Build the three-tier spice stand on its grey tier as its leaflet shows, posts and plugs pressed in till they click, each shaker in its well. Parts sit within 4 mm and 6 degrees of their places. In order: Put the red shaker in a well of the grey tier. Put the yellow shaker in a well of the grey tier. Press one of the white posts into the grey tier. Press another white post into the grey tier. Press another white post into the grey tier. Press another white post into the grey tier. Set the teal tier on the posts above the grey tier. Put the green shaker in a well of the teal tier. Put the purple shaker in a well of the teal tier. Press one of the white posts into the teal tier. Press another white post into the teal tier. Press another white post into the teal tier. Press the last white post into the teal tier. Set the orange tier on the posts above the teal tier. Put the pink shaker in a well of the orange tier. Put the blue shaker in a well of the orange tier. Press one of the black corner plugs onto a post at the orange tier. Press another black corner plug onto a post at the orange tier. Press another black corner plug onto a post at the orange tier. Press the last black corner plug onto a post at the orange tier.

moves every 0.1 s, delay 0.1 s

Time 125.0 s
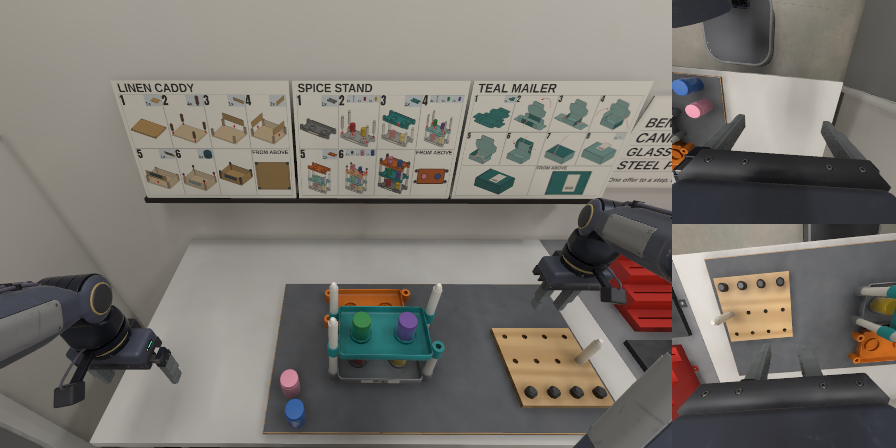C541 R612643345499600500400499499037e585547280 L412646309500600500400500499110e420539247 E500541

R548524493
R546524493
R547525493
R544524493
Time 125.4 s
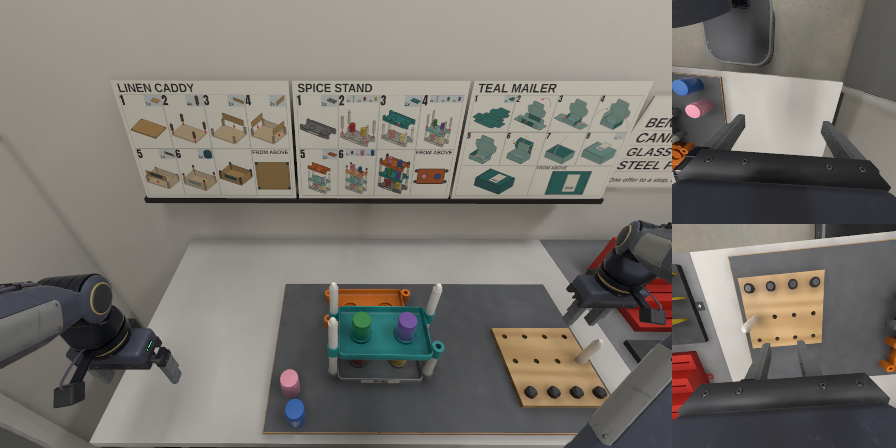C541 R632653343499600500400499499037e592555286 L412646309500600500400500499110e420539247 E500541

R540523493
R530517495
R520511497
R509505498
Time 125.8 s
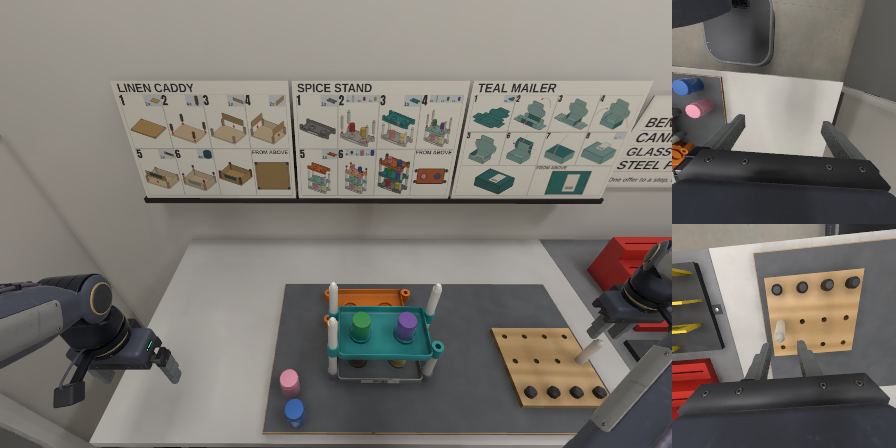C541 R647662341499600500400499499037e601564291 L412646309500600500400500499110e420539247 E500541

hold
hold
hold
hold
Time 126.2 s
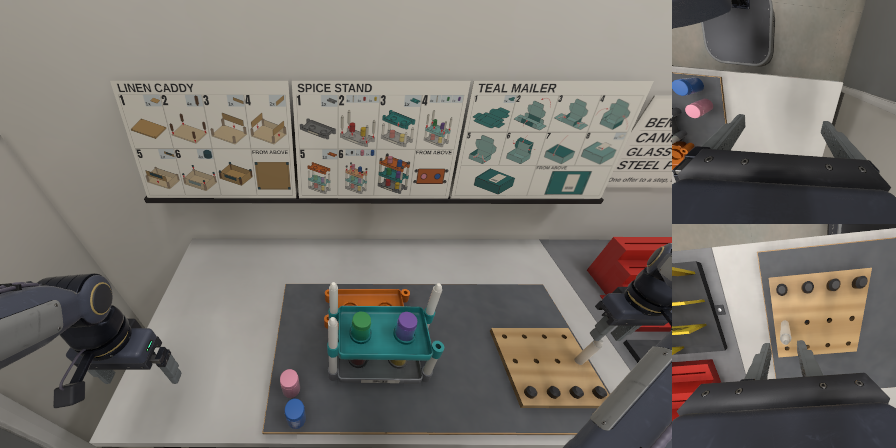C541 R649663340500600500400500499037e602566291 L412646309500600500400500499110e420539247 E500541

R500499499
R499505498
R498515497
R497526497
R498533498
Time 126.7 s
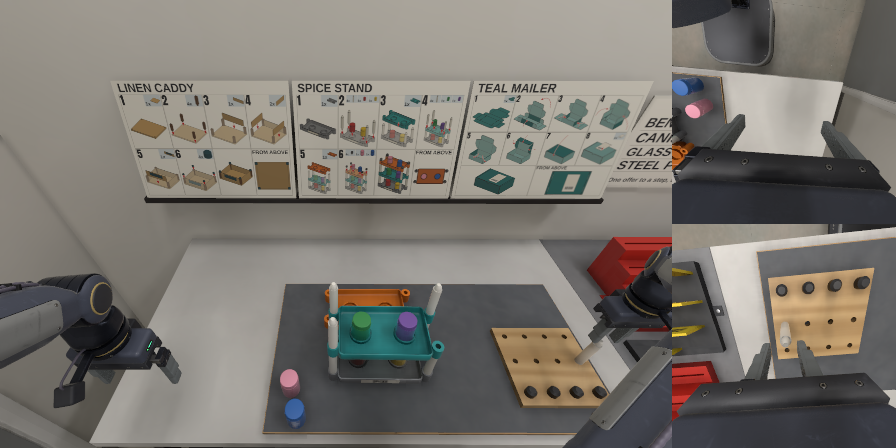C541 R649666340500600500400500499037e603567292 L412646309500600500400500499110e420539247 E500541

R499533499500500499500
R500527499
R500517498
R499507499
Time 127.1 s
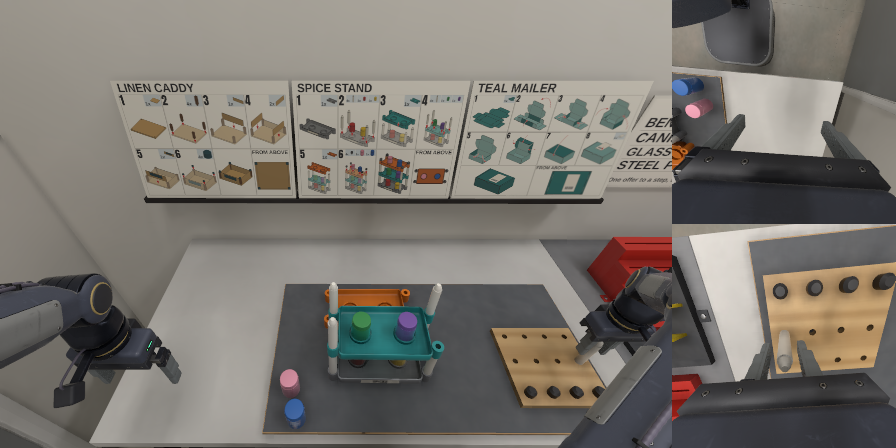C541 R648680340500600500400500499037e605573295 L412646309500600500400500499110e420539247 E500541

hold
hold
R500498499500500500463
hold
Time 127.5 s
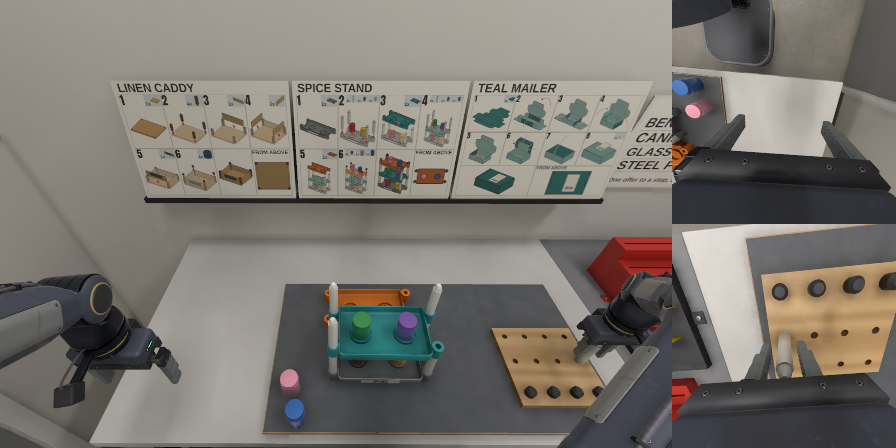C541 R648682340500600500400500499037e606574296 L412646309500600500400500499110e420539247 E500541

R500499499
hold
hold
R499499499
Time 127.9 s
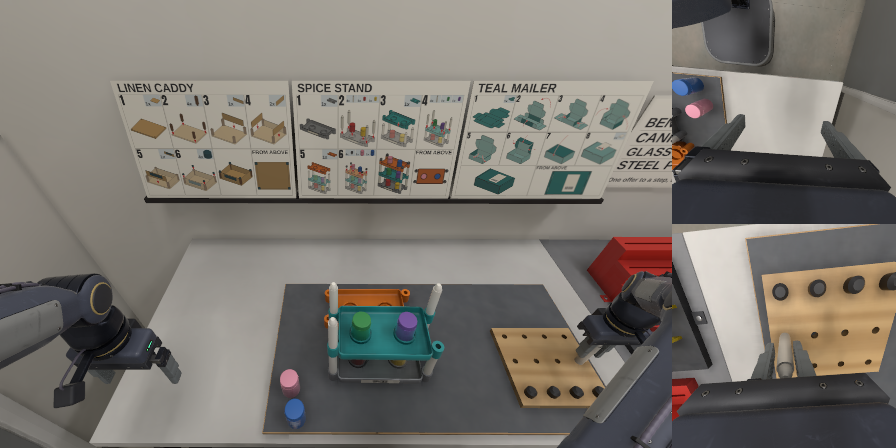C541 R649682340500600500400500499019e606574296 L412646309500600500400500499110e420539247 E500541

hold
hold
R499493499
R499482499
R493472499
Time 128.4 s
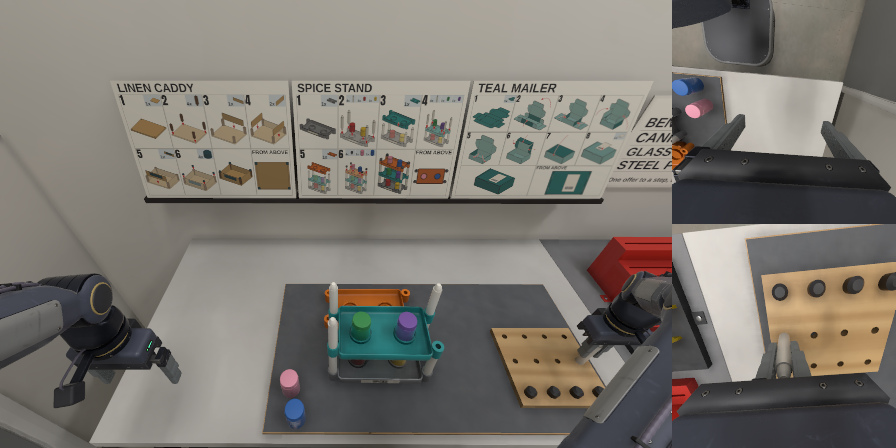C541 R648681340500600500400500499018e605574295 L412646309500600500400500499110e420539247 E500541

R481466497
R469465496
R459469495
R453473495
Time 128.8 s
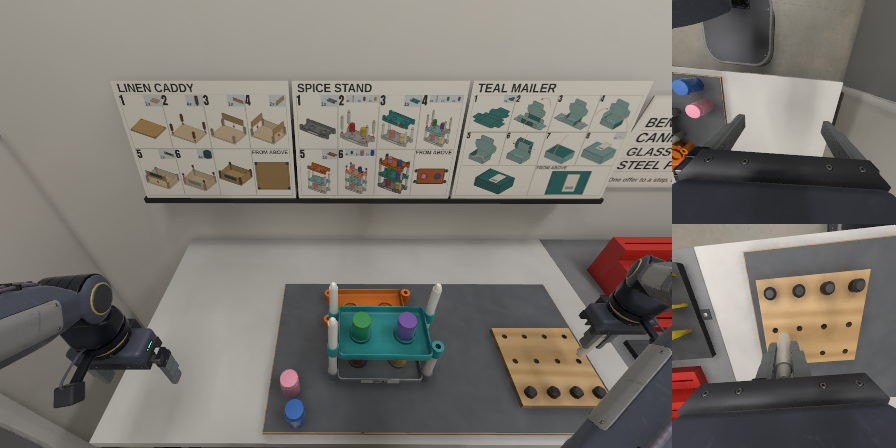C541 R641668339501600500400501499018e600563291 L412646309500600500400500499110e420539247 E500541

R451477495
R450479495
R450481495
R449481495
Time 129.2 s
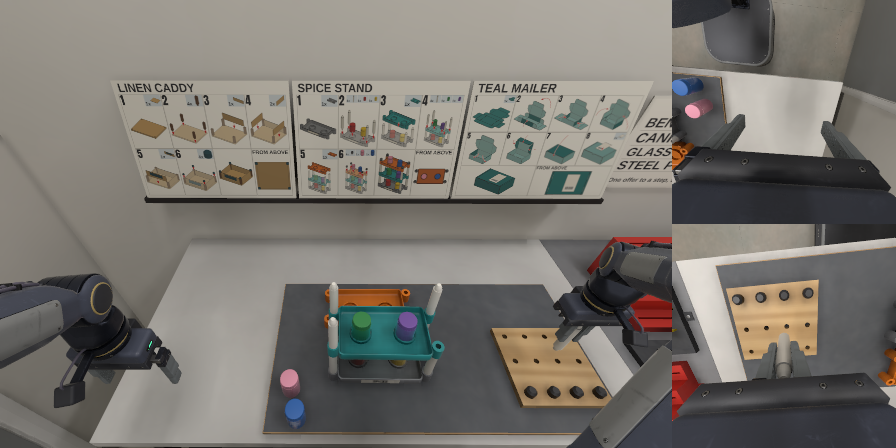C541 R621658337501600500400501499018e590552283 L412646309500600500400500499110e420539247 E500541

R449482495
R448483494
R448485494
R448486495
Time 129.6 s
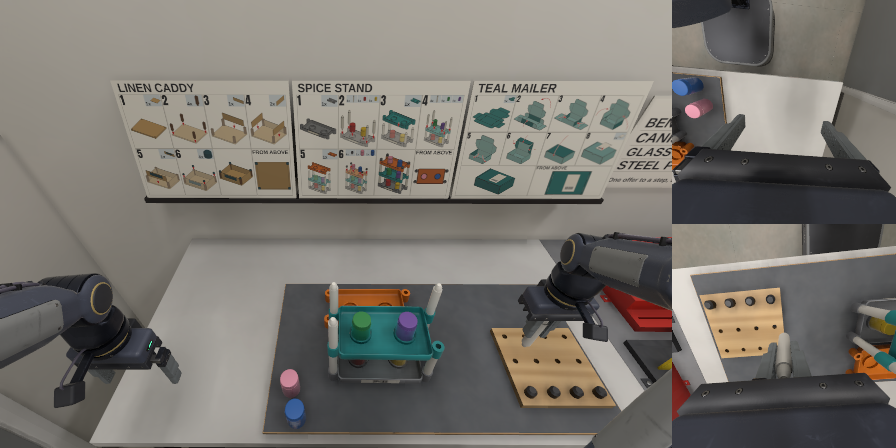C541 R599651335501600500400501499018e582544275 L412646309500600500400500499110e420539247 E500541

R448486495
R447486494
R447487494
R449489495
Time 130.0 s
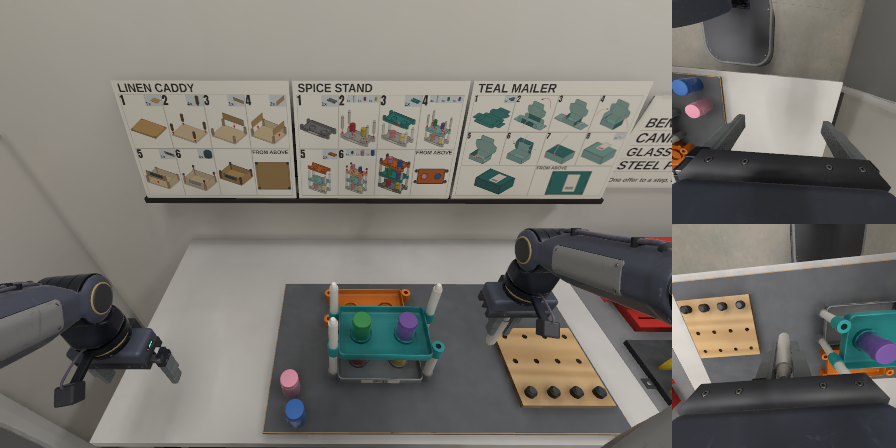C541 R577645333501600500400501499018e578541269 L412646309500600500400500499110e420539248 E500541

R451492494
R459495495
R470499496
R483501498
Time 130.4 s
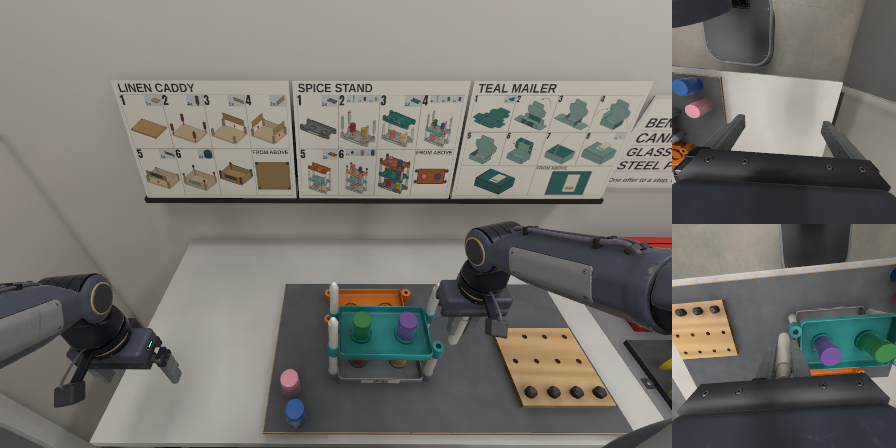C541 R557641331501600500400501499018e576540268 L412646309500600500400500499110e420539248 E500541

R493501498500500501500
R499500499
hold
hold
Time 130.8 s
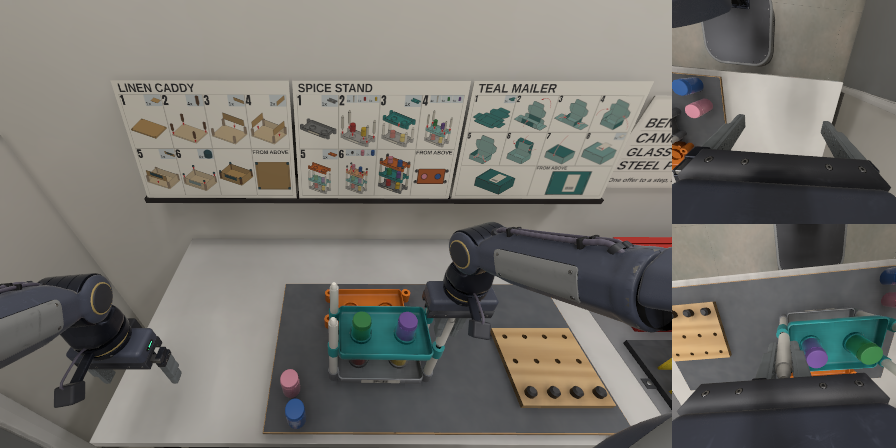C541 R552642330500600500400500499018e575540269 L412646309500600500400500499110e420539248 E500541

R502501501
R503502502
R503504501
R502505500
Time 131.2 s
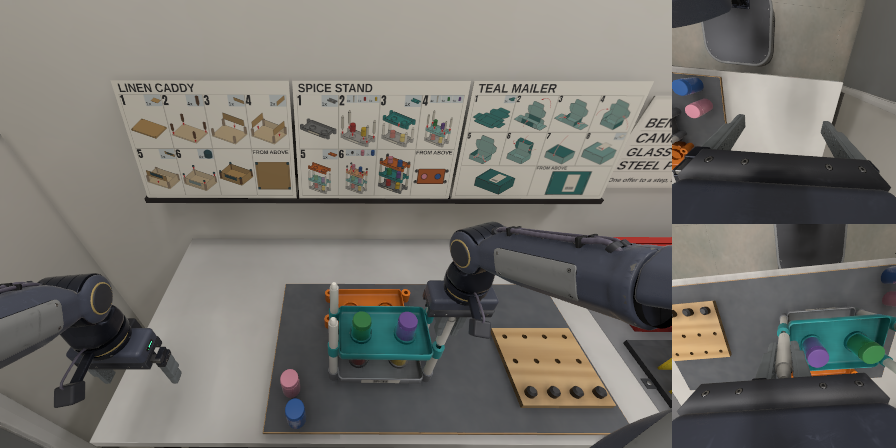C541 R553642331500600500400500499018e575540270 L412646309500600500400500499110e420539248 E500541

R501508499
R500511499
R500514498
R500514499
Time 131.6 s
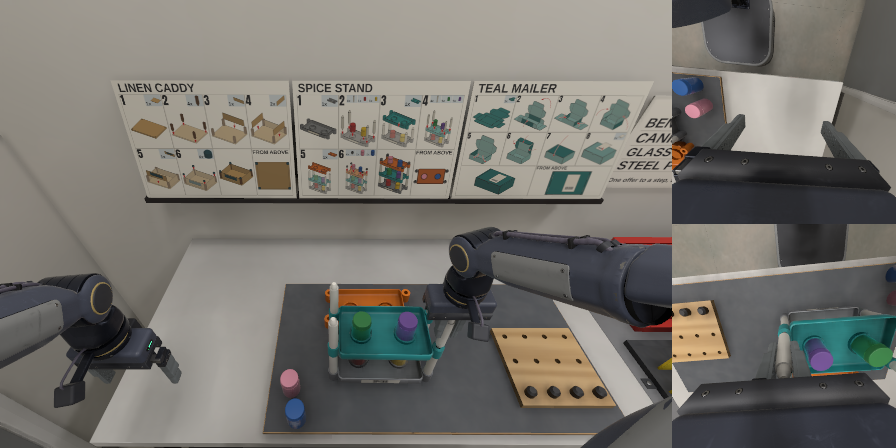C541 R553646332500600500400500499018e574541272 L412646309500600500400500499110e420539248 E500541

R500509499
R501508499
hold
R501507499
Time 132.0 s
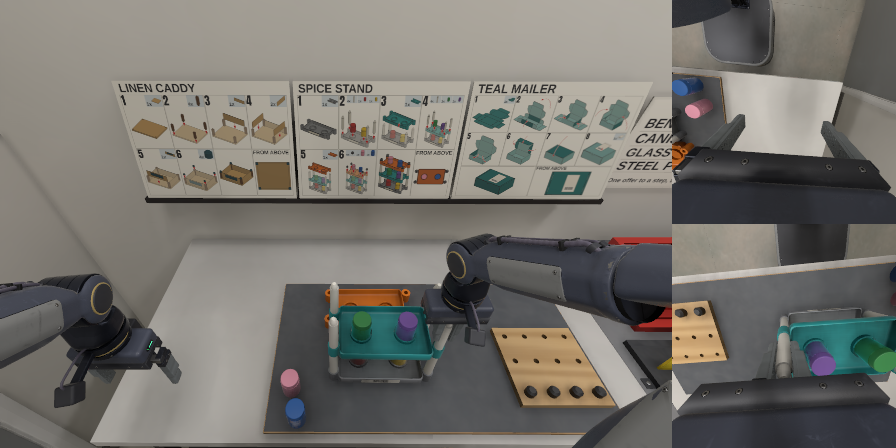C541 R553649332500600500400500499018e574541275 L412646309500600500400500499110e420539248 E500541

R501502499
R501496499
R501495499
hold
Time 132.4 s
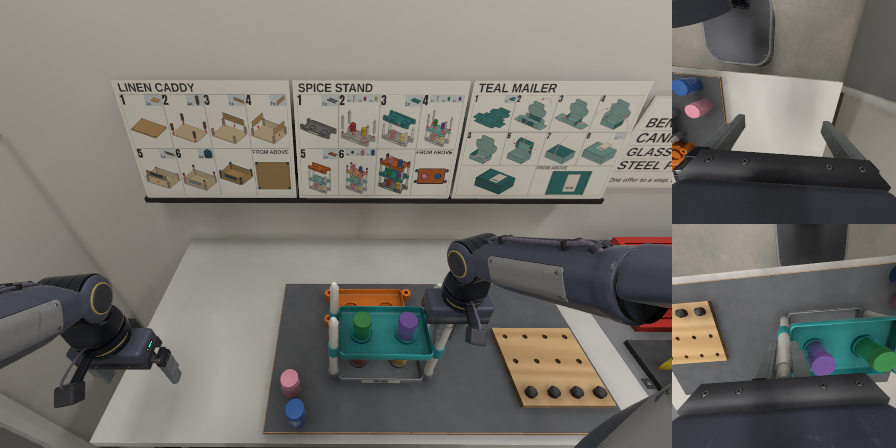C541 R553648331500600500400500499018e574541273 L412646309500600500400500499110e420539247 E500541

hold
R500497499501500501500
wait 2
R500500499
R500502499501500501515
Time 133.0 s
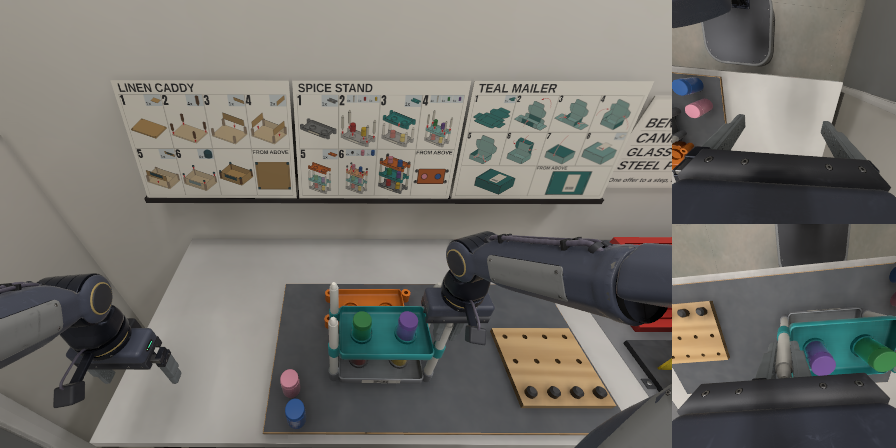C541 R553648331501600500400501499018e574541273 L412646309500600500400500499110e420539247 E500541

R501502499
hold
hold
hold
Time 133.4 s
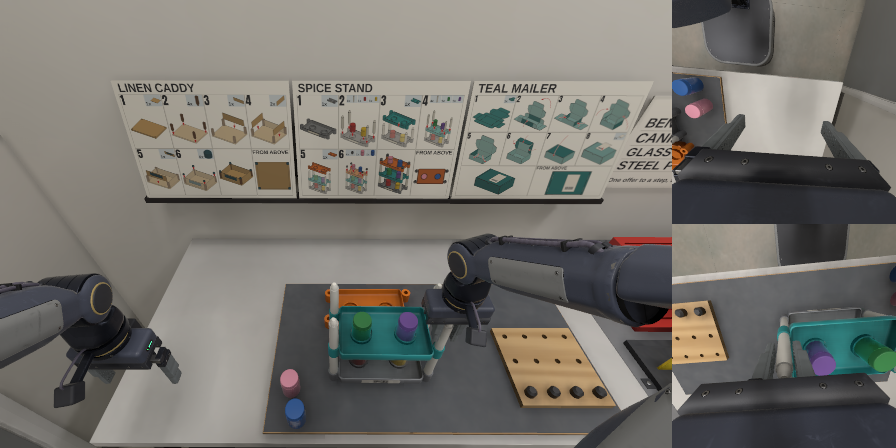C541 R553649331500600500400500499032e574541274 L412646309500600500400500499110e420539247 E500541

hold
R500497499
R500487499
R500474499500501500500
R499462499500504500500
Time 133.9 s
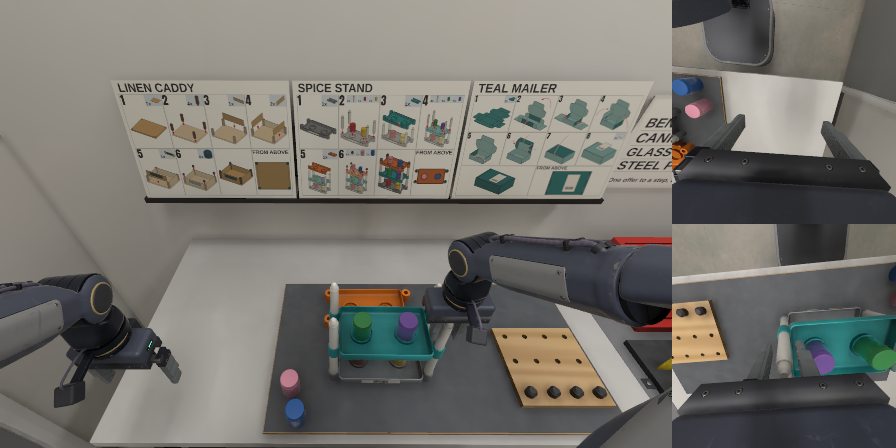C541 R553646332500600500400500499033e574541272 L412646309500600500400500499110e420539247 E500541

R498456501500508500486
R495458508500513500500
R491464517499517500500
R486481527499519500500
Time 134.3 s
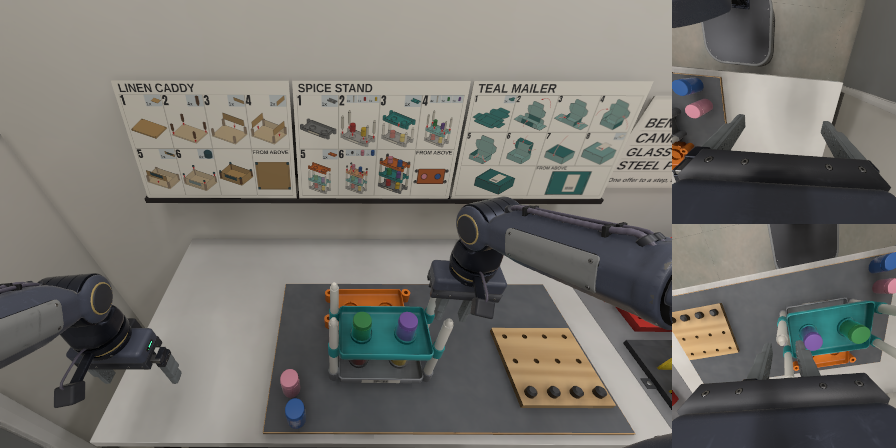C541 R552629333500600501401500511033e575539265 L412646309500600500400500499110e420539248 E500541

R482497534500519500500
R481511536500519500500
R482517534500519500500
R483523533501520500500
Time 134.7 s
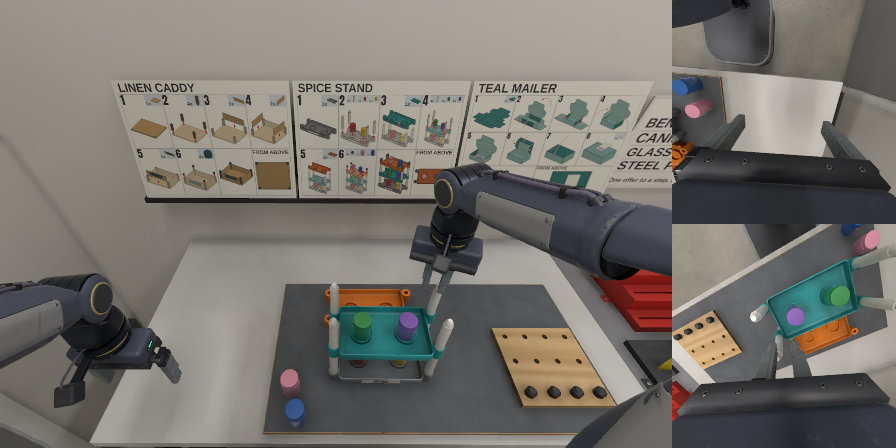C541 R545626346500600500407500537019e570541277 L412646309500600500400500499110e420539247 E500541

R485525531501519500500
R485527529501519500500
R485529529501519500500
R486530528501519500500
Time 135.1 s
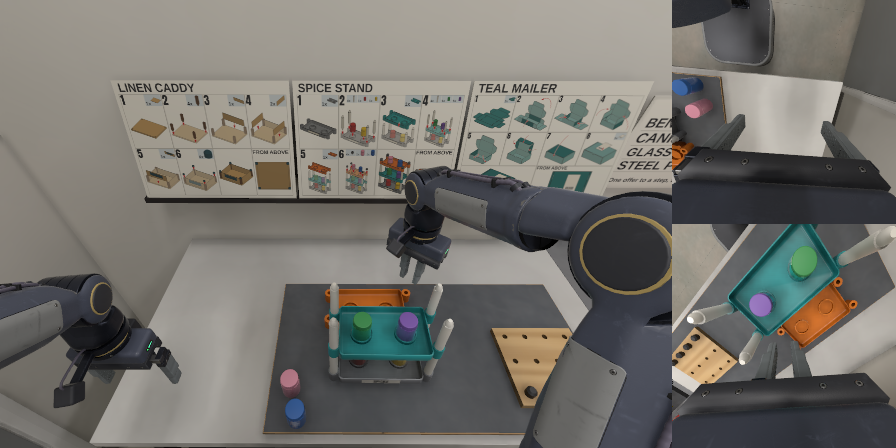C541 R538637360501600500422501563019e561546293 L412646309500600500400500499110e420539247 E500541

R486531528501519501500
R487531526500519501500
R487532525500519500500
R488533524501519500500
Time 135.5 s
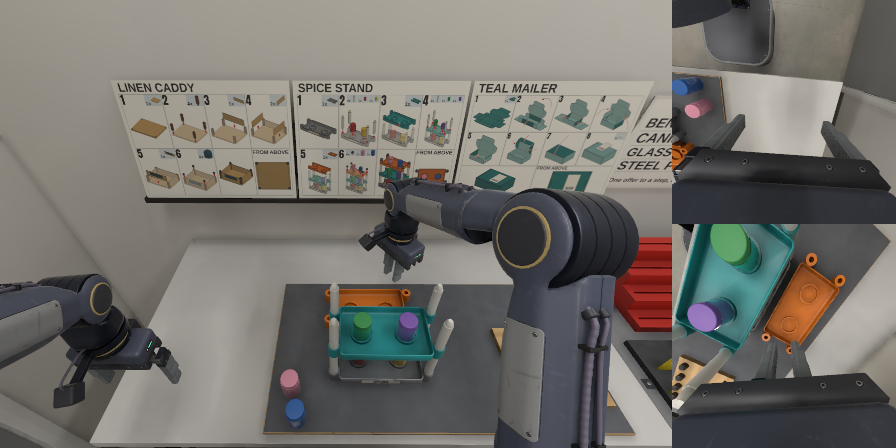C541 R532650372500600499443500582019e553555306 L412646309500600500400500499110e420539247 E500541

R487534524501519500500
R489534523501519500500
R489535522501519500500
R490537520501519500500
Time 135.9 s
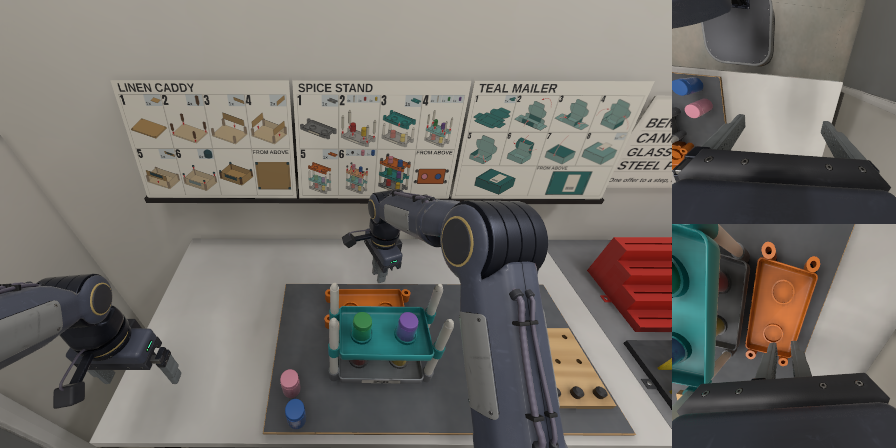C541 R526665383500600500468501595019e544567317 L412646309500600500400500499110e420539247 E500541

R492536517501517500500
R494530511500514501500
R497522506500510501500
R499511502501506500500
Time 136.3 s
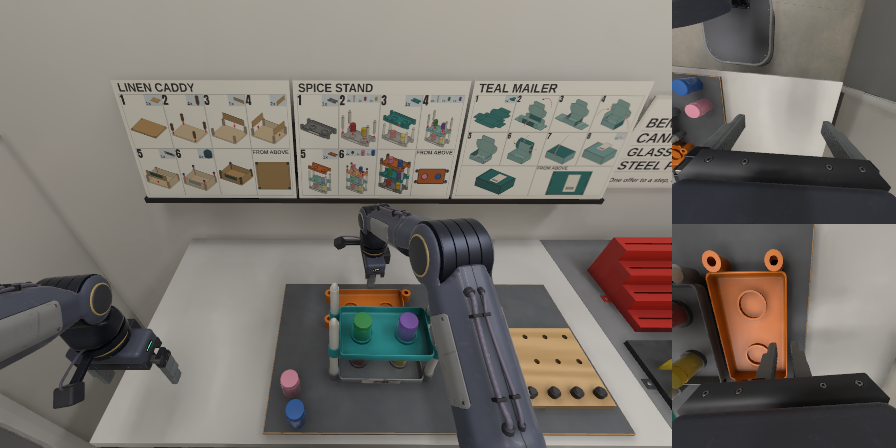C541 R522680390500600499493501600019e538581325 L412646308500600500400500499110e420539247 E500541

hold
R501499499
hold
hold
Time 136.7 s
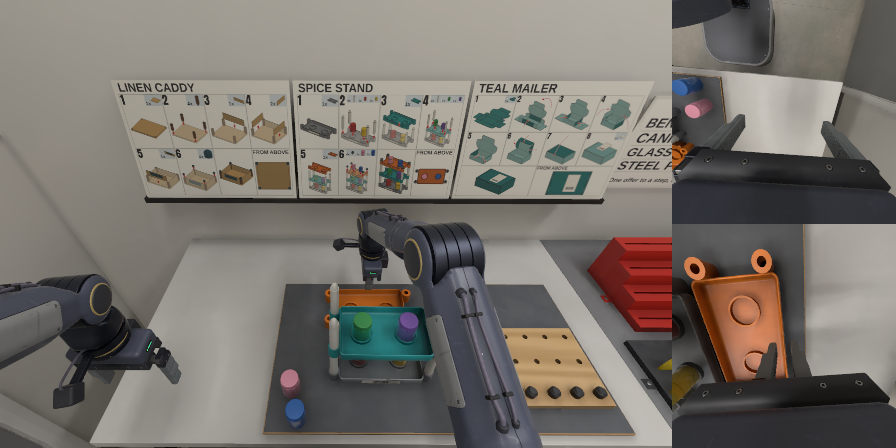C541 R522683391500600500499500600019e537583326 L412646308500600500400500499110e420539247 E500541

hold
R500510498
R500521498
R500525498
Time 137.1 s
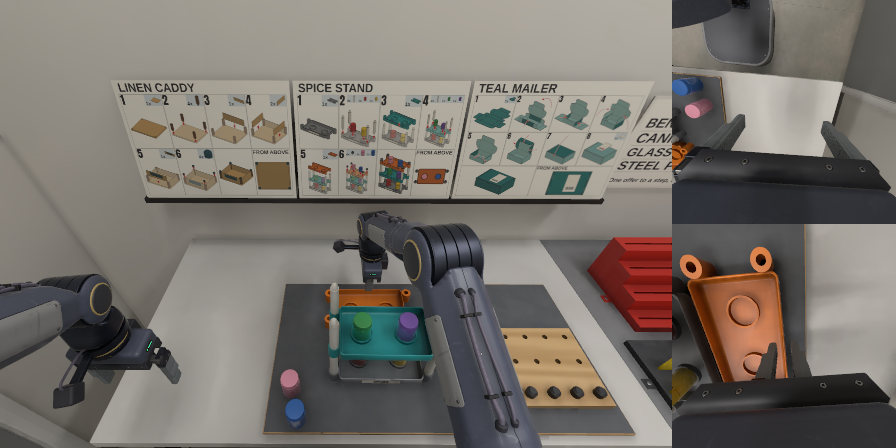C541 R522686391500600500498500600019e537584326 L412646309500600500400500499110e420539247 E500541

R500521499
R500512499
hold
R501499499
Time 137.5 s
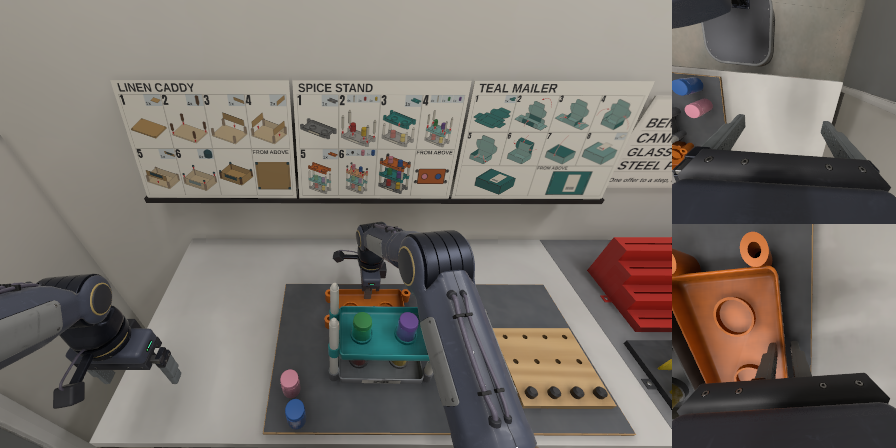C541 R522694391500600500498500600019e536590328 L412646308500600500400500499110e420539247 E500541

R501499499500500500481
hold
hold
hold
hold
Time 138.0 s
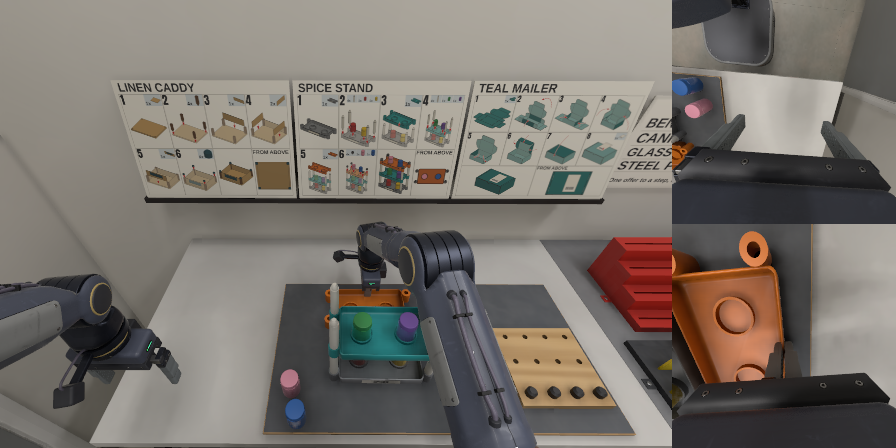C541 R522693391500600500498500600003e536590328 L412646308500600500400500499110e420539247 E500541

hold
R500497499
R500487499
R501474499
R501459499
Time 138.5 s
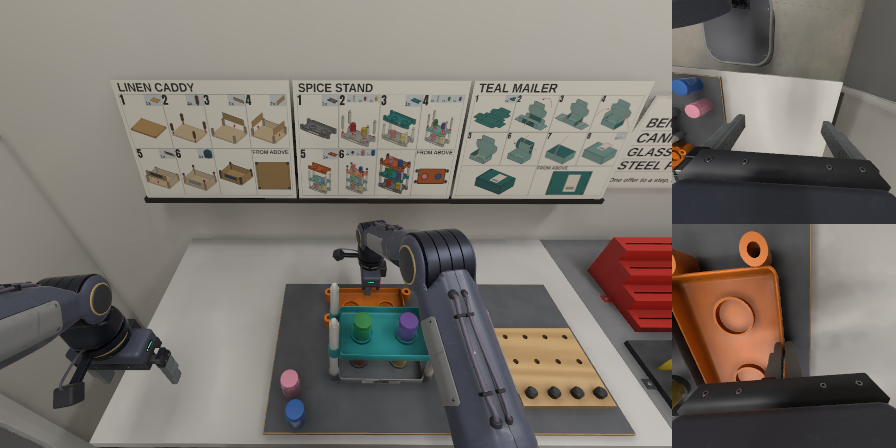C541 R522690391500600500498500600003e536588328 L412646308500600500400500499110e420539247 E500541

R501450498
R500444499
R501443499e508476488
R501443499
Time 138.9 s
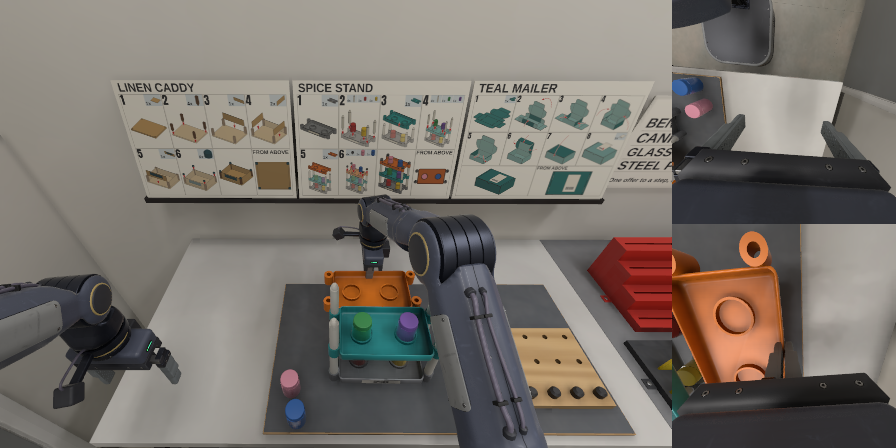C541 R522669391500600500498500600003e538577323 L412646308500600500400500499110e420539247 E500541

R501444499
R500445499
R501443499500501500500
R501446496
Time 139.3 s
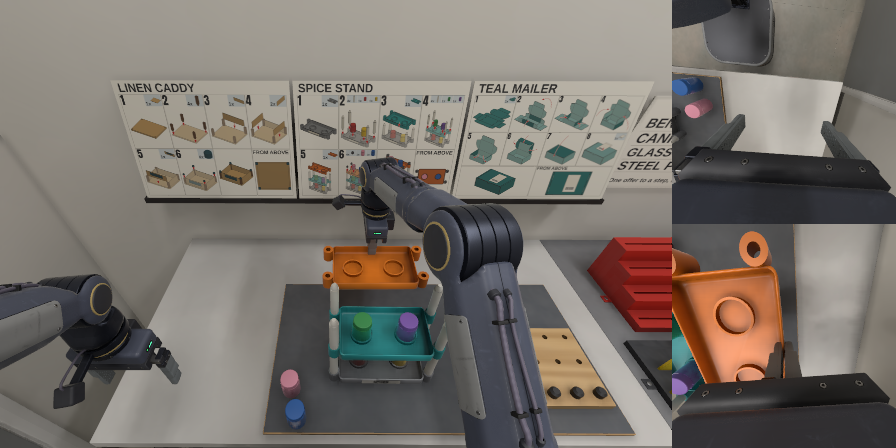C541 R522646391500600500498500600003e540568317 L412646308500600500400500499110e420539247 E500541

R501447492
R503459479
R504473466
R506486453
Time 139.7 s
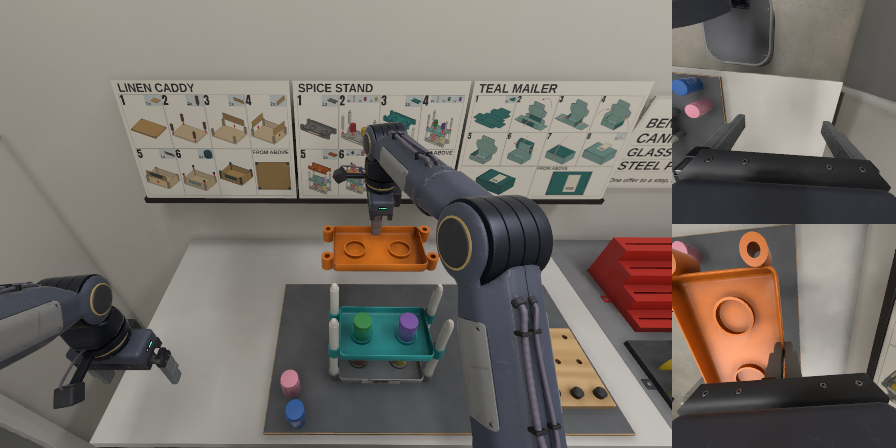C541 R522626385500600501499499600003e542560311 L412646308500600500400500499110e420539247 E500541

R506495447499501500500
R506500447
R506502452
R504506465
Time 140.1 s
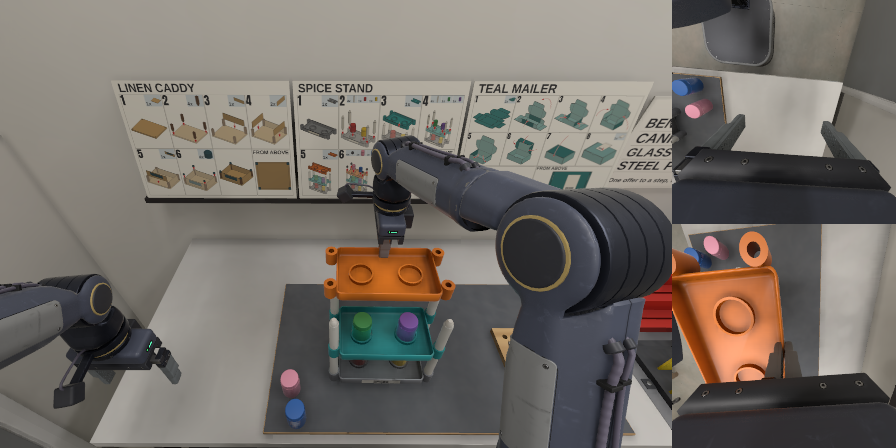C541 R525625364500600501500499600003e548546294 L412646309500600500400500499110e420539247 E500541

R502510479
R502507491
hold
hold
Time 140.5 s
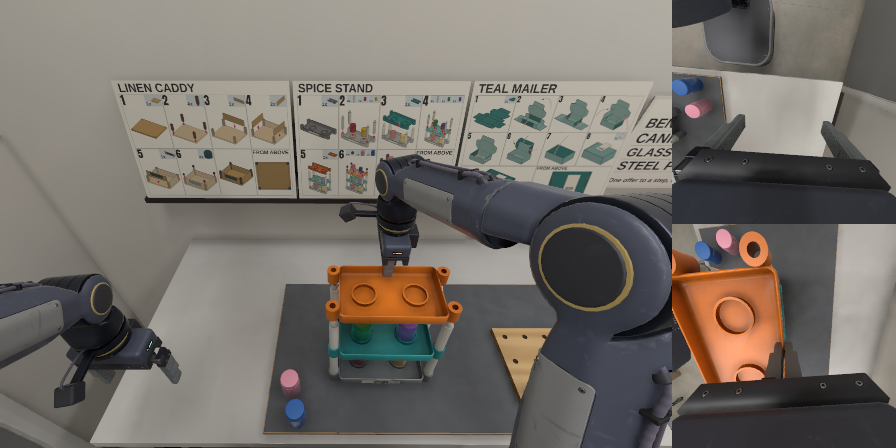C541 R526628356500600500500500600003e551543287 L412646309500600500400500499110e420539247 E500541

R500499499
R500500499
R501503499
R502506499
R502509499
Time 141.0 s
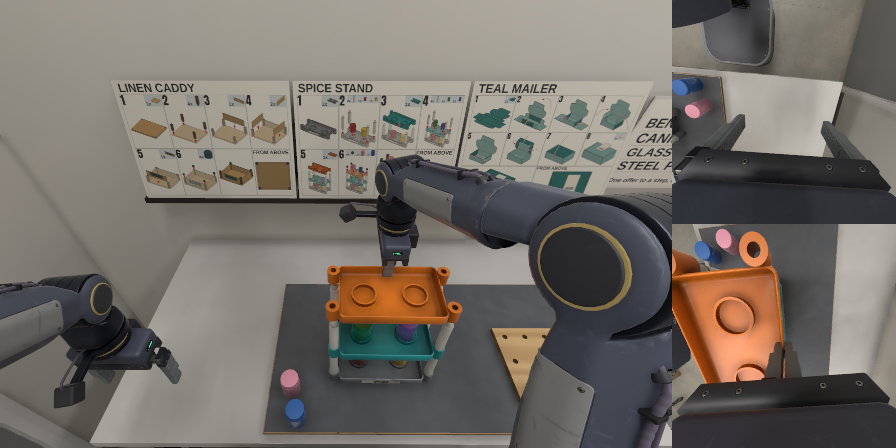C541 R526629356500600500500500600003e551543287 L412646309500600500400500499110e420539247 E500541

R501510498
R501510498
R500508499
R500505499
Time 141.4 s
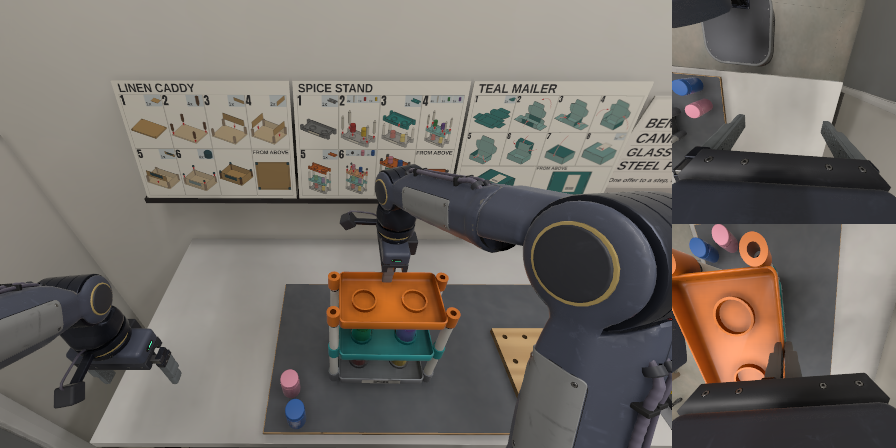C541 R526633356500600500500500600003e551543289 L412646309500600500400500499110e420539247 E500541

R500503499
hold
hold
hold
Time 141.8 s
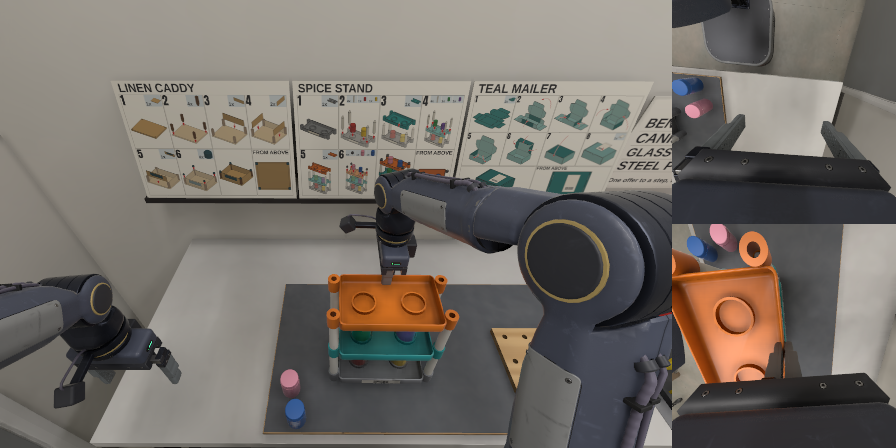C541 R526635356500600500500500600003e550544290 L412646309500600500400500499110e420539247 E500541

R501501499501500500514
hold
hold
hold
hold
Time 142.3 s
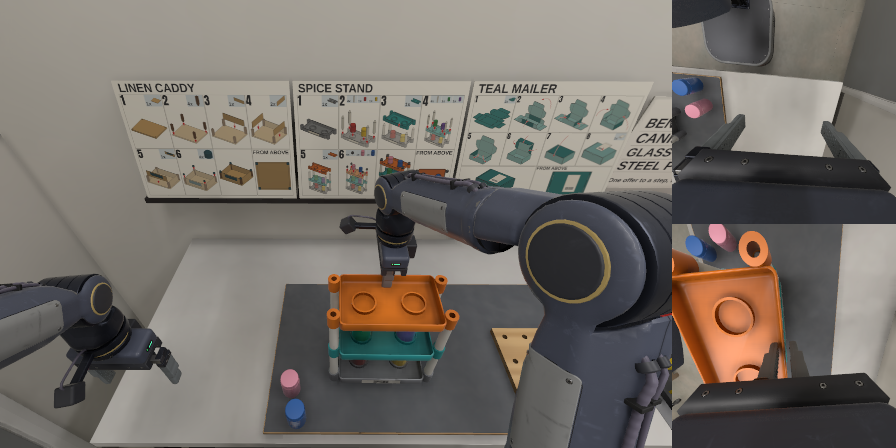C541 R526635356500600501500499600017e551544289 L412646309500600500400500499110e420539247 E500541

hold
R500493498
R499482498500499500500
R493472494500496500540
R482467487501490498540
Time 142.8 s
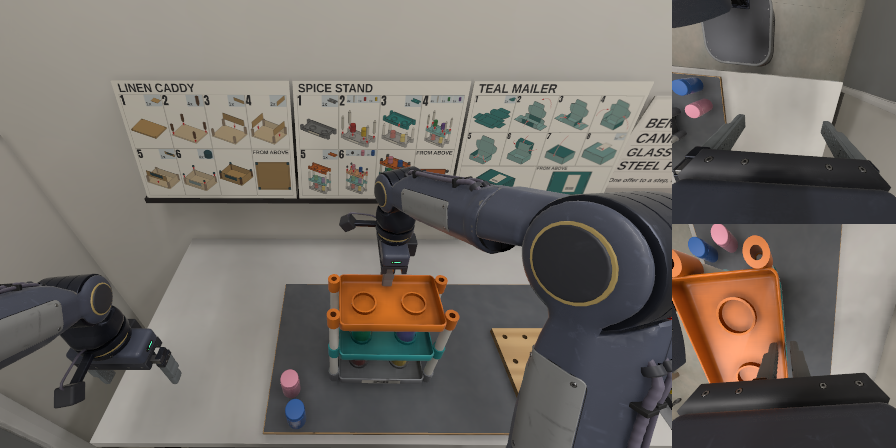C541 R526632356501600501499499600017e551543288 L412646309500600500400500499110e420539247 E500541

R470469480502486497540
R461474475502485497540
R458482473502485496533
R456489472502485496500
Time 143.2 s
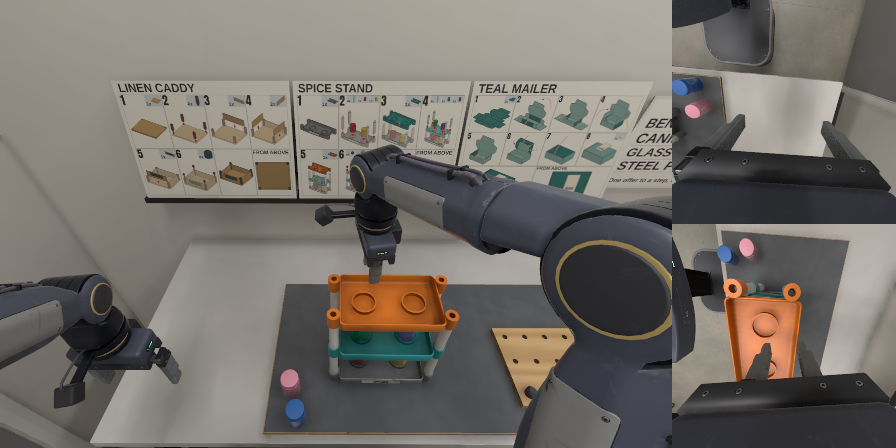C541 R514620349503600503482497598044e550540282 L412646309500600500400500499110e420539247 E500541

R456499471502485496500
R456509471501485497500
R460519474501485497500
R463528476502485497500
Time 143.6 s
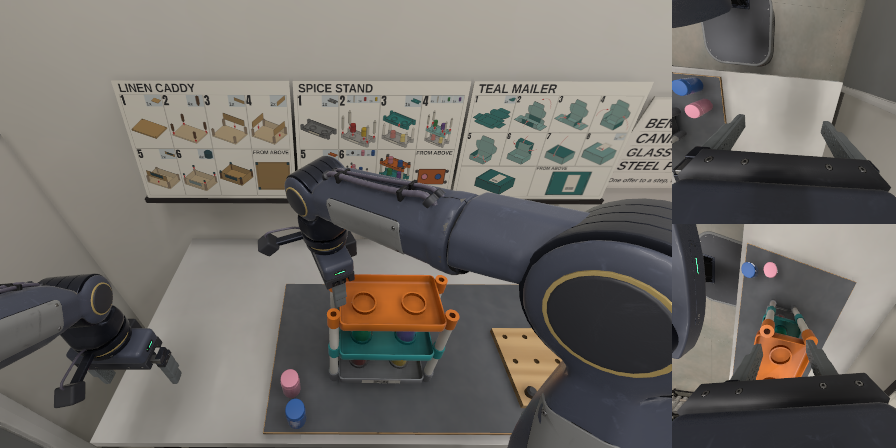C541 R496619337508599507461496592062e543539278 L412646309500600500400500499110e421539248 E500541

R469536479502485497500
R475542483502485497500
R480547487502485497500
R485550490502485497500
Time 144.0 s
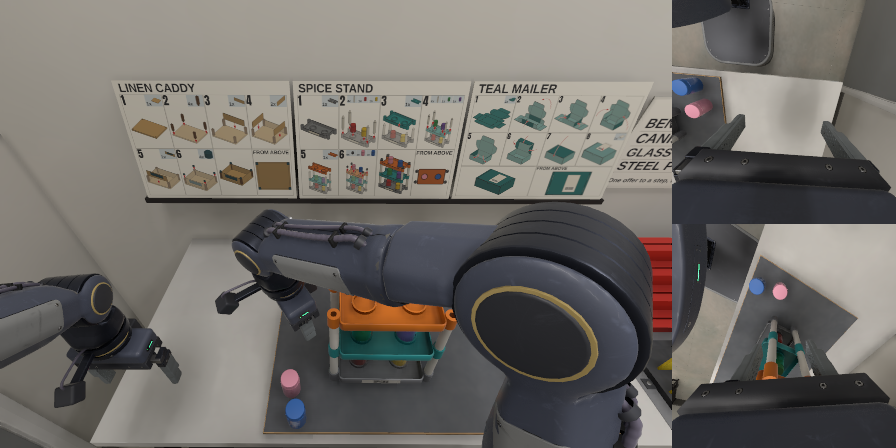C541 R481634329511599512441497581062e532542280 L413646309500600500400500499110e421539248 E500541

R489551492502485497500
R492553493502484497500e473517514
R495551495502485498500
R498550497502486498500
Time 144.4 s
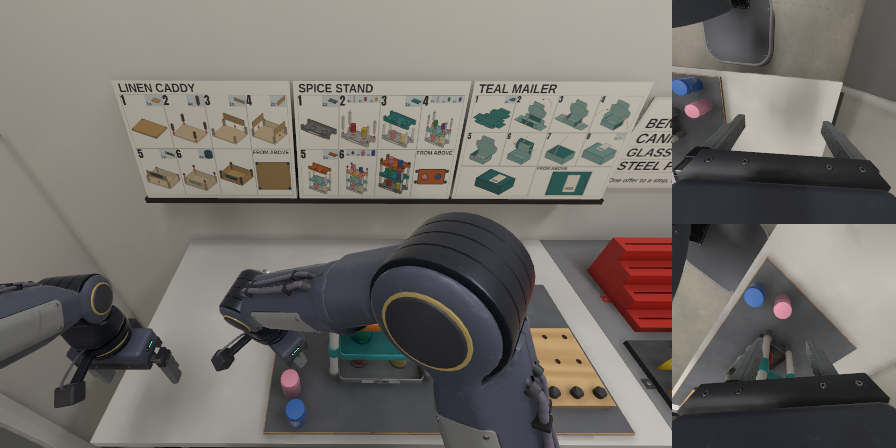C541 R476656325513598518424498565062e519548284 L413646309500600500400500499110e421539248 E500541

R499541498502488498500
R500529499501491498500
R500516500501495499500
R501507500
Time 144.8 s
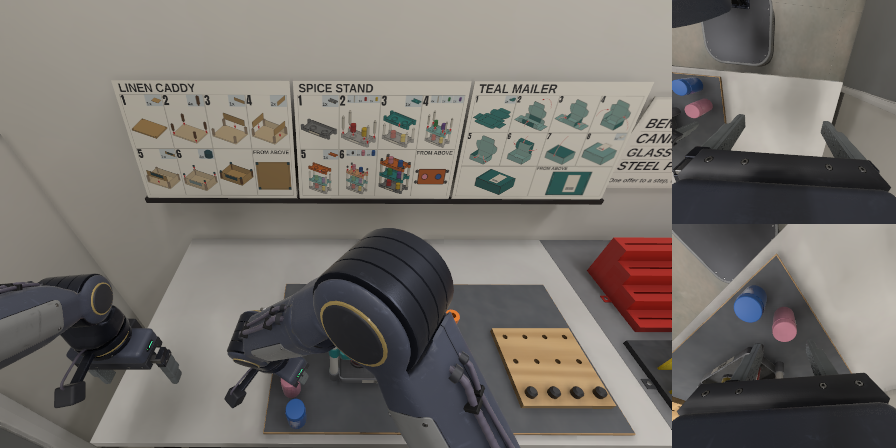C541 R475674325513597522414500550062e509555288 L413646309500600500400500499110e421539247 E500541

hold
hold
hold
R500507499
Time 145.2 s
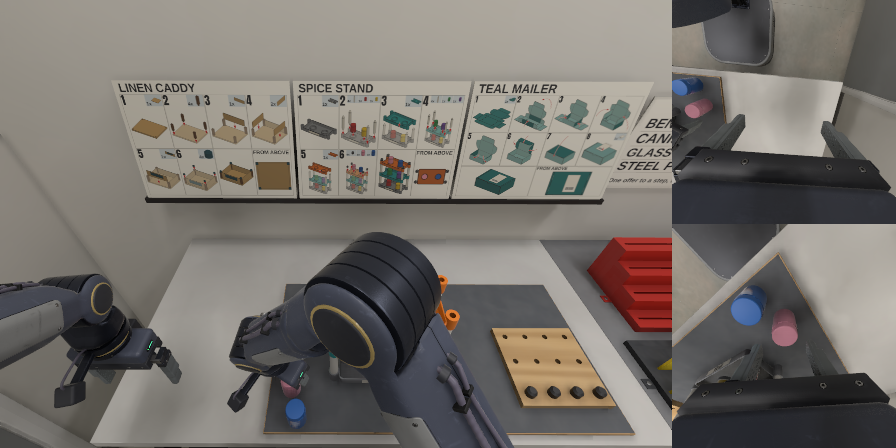C541 R475676325513597523413500549062e507556288 L413646309500600500400500499110e421539248 E500541

R499516500
R500523500
R501526499
R501522499
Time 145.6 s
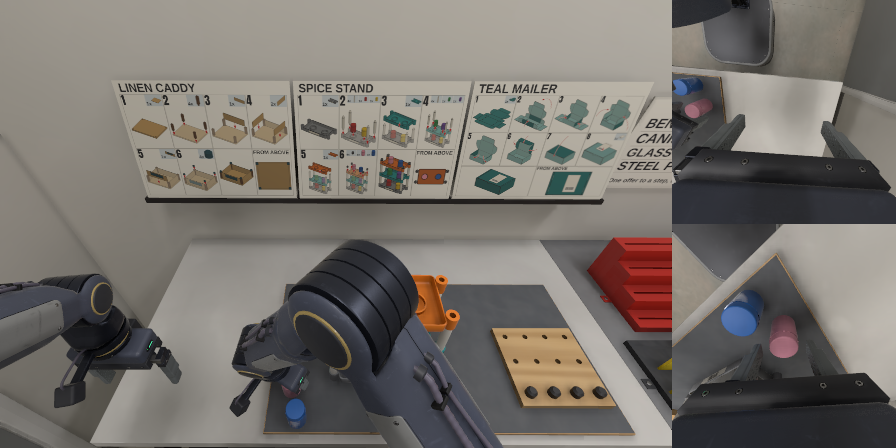C541 R474684325513597522413500549062e504560289 L413646309500600500400500499110e421539248 E500541

R501516499
R501508499
hold
hold
